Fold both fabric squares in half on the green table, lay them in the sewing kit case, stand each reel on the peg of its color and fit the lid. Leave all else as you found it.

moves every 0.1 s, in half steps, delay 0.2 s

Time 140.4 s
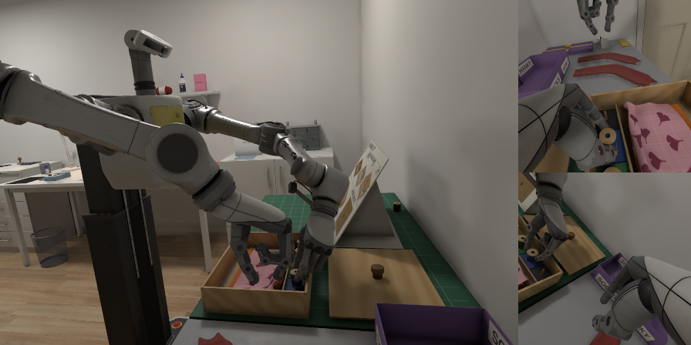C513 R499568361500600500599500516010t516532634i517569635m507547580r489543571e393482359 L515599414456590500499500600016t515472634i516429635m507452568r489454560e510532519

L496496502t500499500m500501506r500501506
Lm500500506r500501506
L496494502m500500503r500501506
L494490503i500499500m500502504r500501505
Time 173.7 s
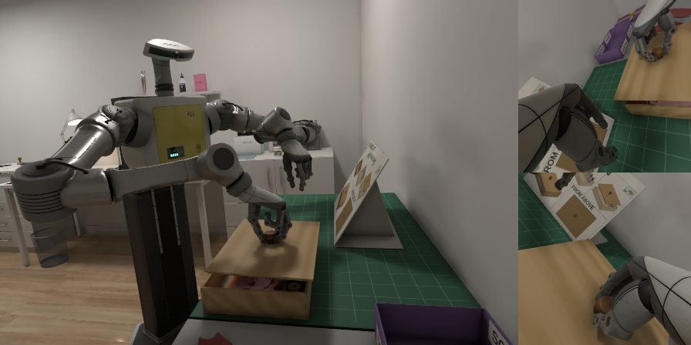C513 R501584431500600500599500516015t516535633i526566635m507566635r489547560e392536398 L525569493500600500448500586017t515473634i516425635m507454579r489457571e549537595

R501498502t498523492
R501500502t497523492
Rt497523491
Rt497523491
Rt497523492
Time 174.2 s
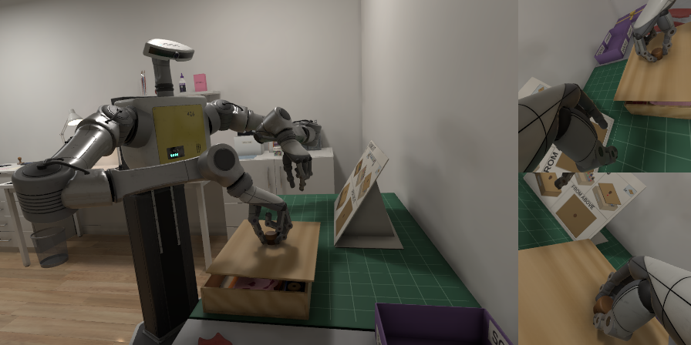C513 R501585431500600500599500516015t516535633i526566635m507566635r489547560e392537399 L525569493500600500448500586017t515473634i516425635m507454579r489457571e549537595

Rt497522492
R489502502498500497500t497522492
R481508504495498493500t497522491
R479510505493496493500t497522491
R479508505494496495500t497522492
R486508505497498495500t497523492
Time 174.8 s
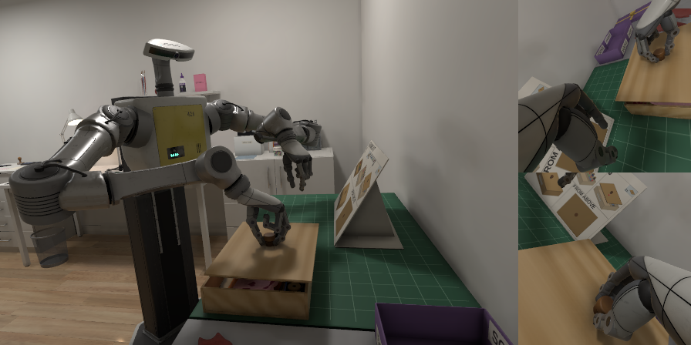C513 R499586431503600498599498517015t516535633i526566635m507566635r489547560e388539399 L525569493500600500448500586017t515473634i516425635m507454579r489457571e549537595

R493508505t496523492
R498506504500500500500t496523492i498486495
R499504503t496523492
R498502504t496523492
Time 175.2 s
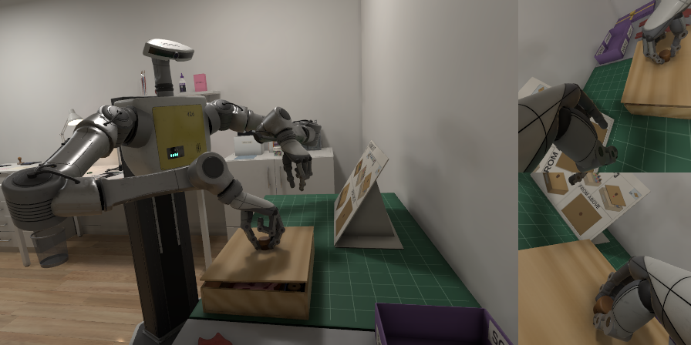C513 R497589431505600496598496518015t516534633i526566635m507566635r489547560e386541400 L525569493500600500448500586017t515473634i516425635m507454579r489457571e549537595

R496500505t496523491
R495498506t496523492
R496498505t496522492
R497502502501500502500t496522492
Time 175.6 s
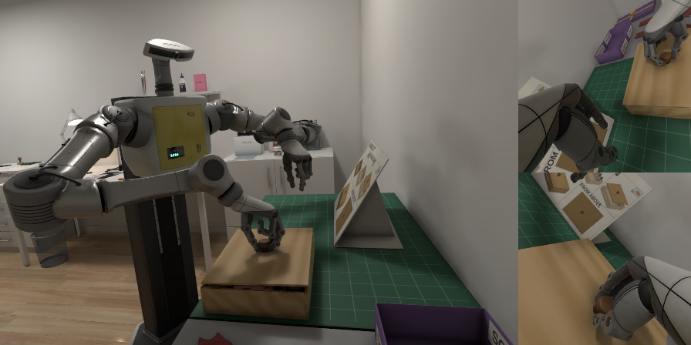C513 R496590432505600496598496518015t516535633i526566635m507566635r489547560e386541400 L525569493500600500448500586017t515473634i516425635m507454579r489457571e549537595

R498506501502500503500t496522491
R500506500504500502500t496522491
R500508500504500502500t496522491
Rt496523491
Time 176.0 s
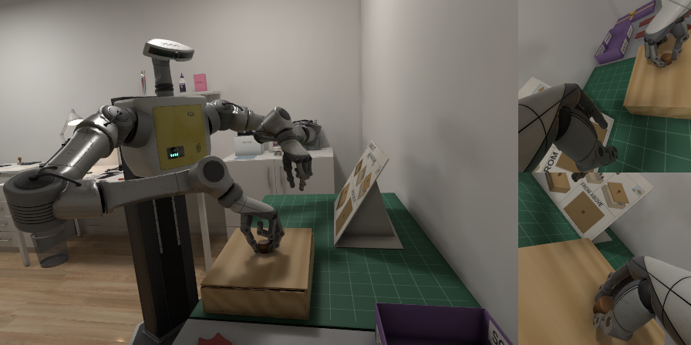C513 R496591432504600497598497518015t516534633i527565635m507566635r489547560e386541400 L525569493500600500448500586017t515473634i516425635m507454579r489457571e549537595

R497506502499500503500t496523492
Rt496523492
Rt496523492
R496504501t496523491
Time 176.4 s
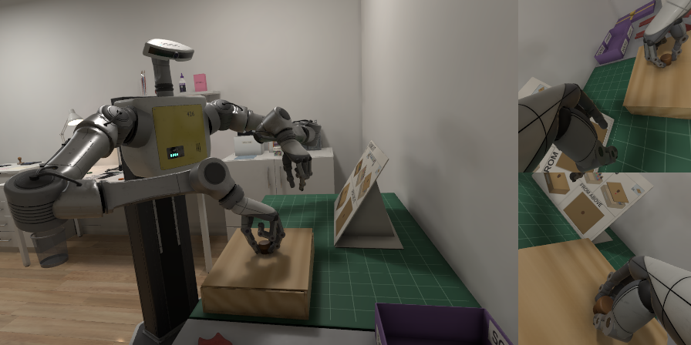C513 R497591432503600499598497518015t516534633i526565635m507565635r489547560e386541400 L525569493500600500448500586017t515473634i516425635m507454579r489457571e549537595

Rt496523491
R497502499t496523492
R496500498t496523492
R495502496t496523492
R497502495t495523492
R497504495t495523491
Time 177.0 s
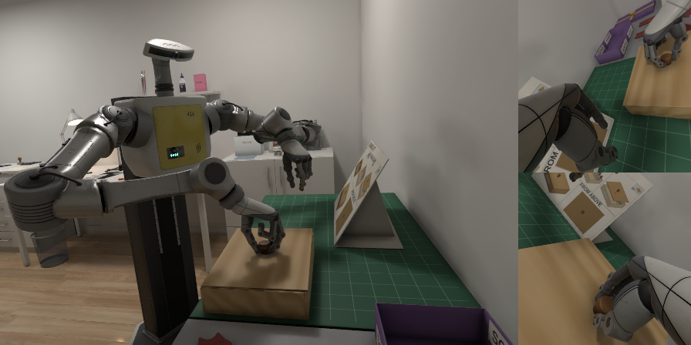C513 R496591432503600499598497518015t516534633i526565635m507565635r489547560e386541400 L525569493500600500448500586017t515473634i516425635m507454579r489457571e549537595

Rt495523491
Rt495523491
R496506498t495523492
Rt495523492
Rt495523492
R496504498t495523492
R495500496t495523491
R492500496t495523491
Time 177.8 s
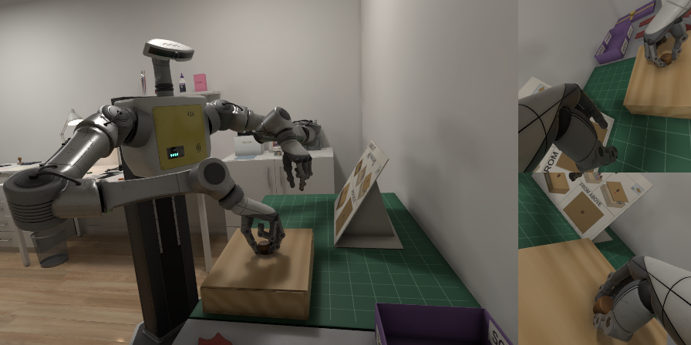C513 R496591432503600499598497518015t516534633i527565635m507565635r489547560e386541400 L525569494500600500448500586017t515473634i516425635m507454579r489457571e549537595

R492500496t495523491
R491502497t495523492
R492500498t495522492
R493498500t495522492
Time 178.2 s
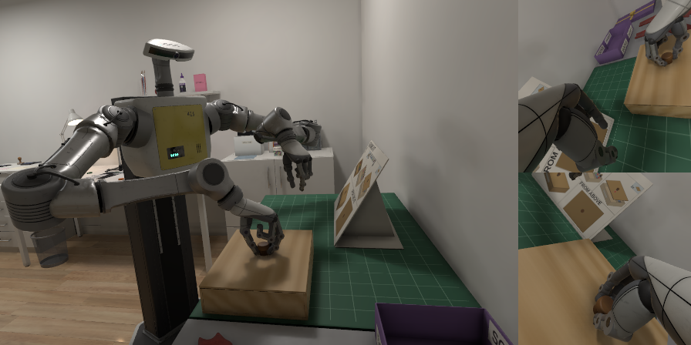C513 R495592430503600499598497518015t516535633i526565635m507566635r489547560e385541399 L525569493500600500448500586017t515473634i516425635m507454579r489457571e549537595

R496500501t495522492
R496500501t495522492
Rt495522492
Rt495522492
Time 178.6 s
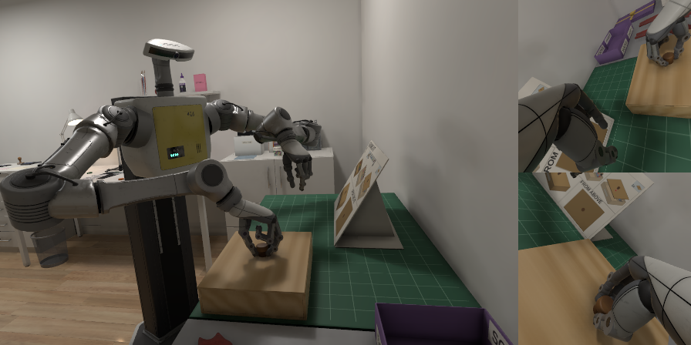C513 R495592430503600499598498518015t516535633i526565635m507566635r489547560e384541399 L525568493500600500448500586017t515473634i516425635m507454579r489457571e549537595

Rt495522492
R498500501t495518494i497489496m499492497
Rt498507498i499496499m500497499
R498498501t500499500i500501500m501500500
R498496501m500501500
Ri500501500
R498494501t500499500m500501500
Rt500498500i500502500m500502500
R498490501t499494500i500508500m500508500r500499503
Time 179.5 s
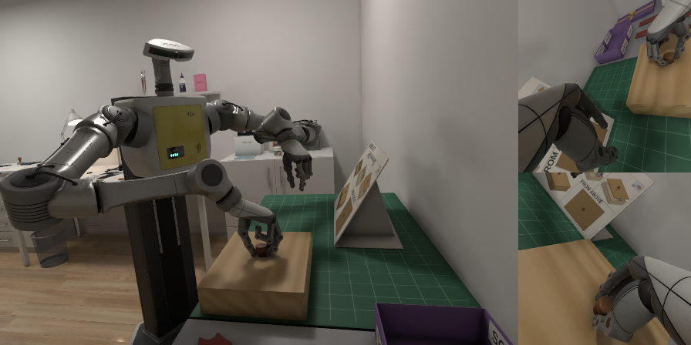C513 R495592430502600499598498518019t516532633i527568635m507568635r489547560e384540399 L525569493500600500448500586017t515473634i516425635m507454579r489457571e549537595

R498486501t498489500i500513499m500513499r500499505
R499470503t498490501i499512500m500514499r500499506
R498454501t499495501i499506500m500506500r500499506
R498440497i499501501m500500501r500498505
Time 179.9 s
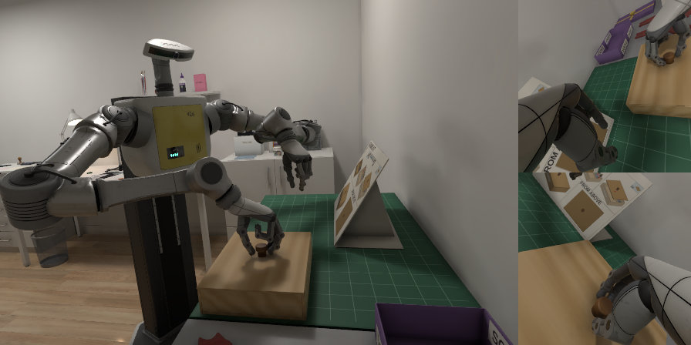C513 R494590430502600499598498518038t514524633i527578635m507578635r489546564e384538399 L525568493500600500448500586017t515473634i516425635m507454579r489457571e549537595

R496434491i500499500r500498504
R491432477i500499500
R484434462
R479436444
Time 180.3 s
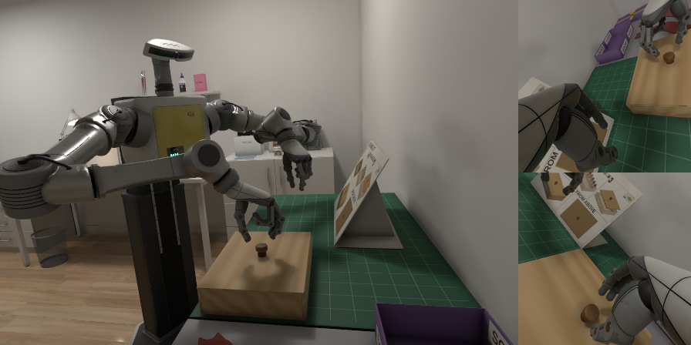C513 R494577428503600498598498518044t514521634i526581635m507581636r489544570e383529397 L525569493500600500448500586017t515473634i516425635m507454579r489457571e549537595

R475440432
R477450438e473448496
R483462454
R490480475
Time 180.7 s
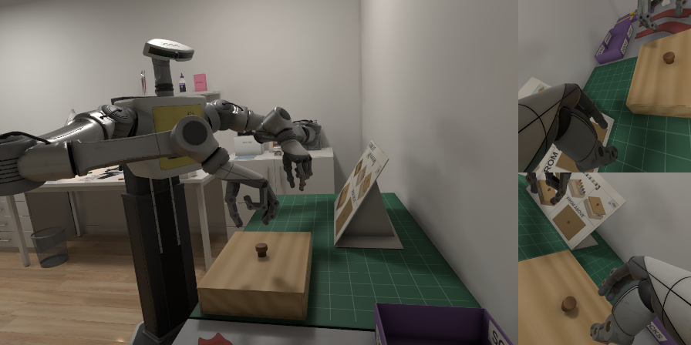C513 R490565416503600499598498518044t514521634i526581635m507581636r489543571e377518395 L525568493500600500448500586017t515473634i516425635m507454579r489457571e549537595

R497492492
hold
hold
hold
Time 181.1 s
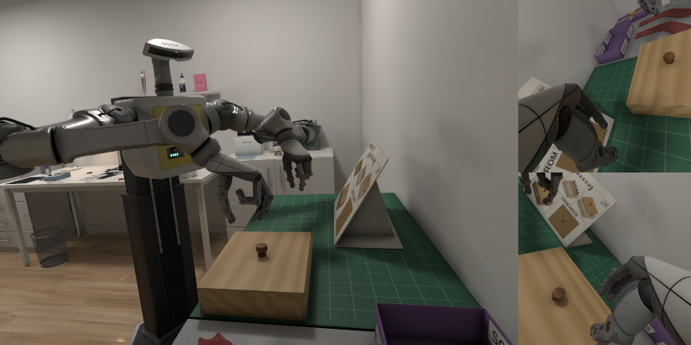C513 R488561411502600499598498518044t514521634i526581635m507581636r489543571e375515395 L525569493500600500448500586017t515473634i516425635m507454579r489457571e549537595

hold
hold
hold
hold
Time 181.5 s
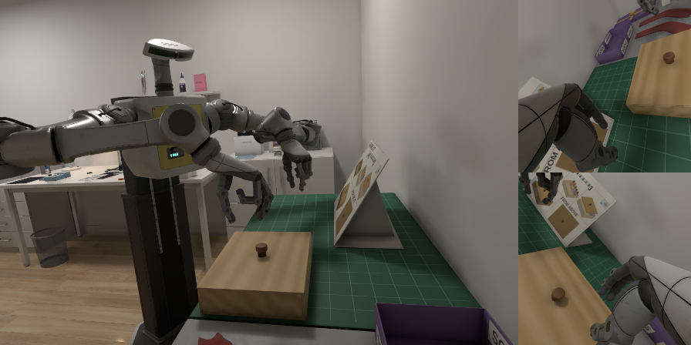C513 R488561411502600499598498518044t514521634i526581635m507581636r489543571e375515395 L525568493500600500448500586017t515473634i516425635m507454579r489457571e549537595

hold
hold
hold
hold
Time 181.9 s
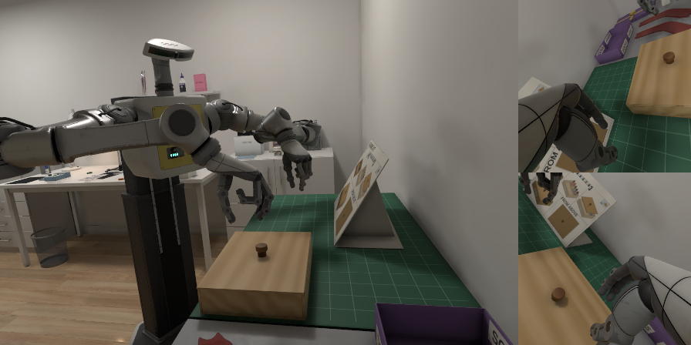C513 R488561411502600499598498518044t514521634i526581635m507581636r489543571e375515395 L525569493500600500448500586017t515473634i516425635m507454579r489457571e549537595

done
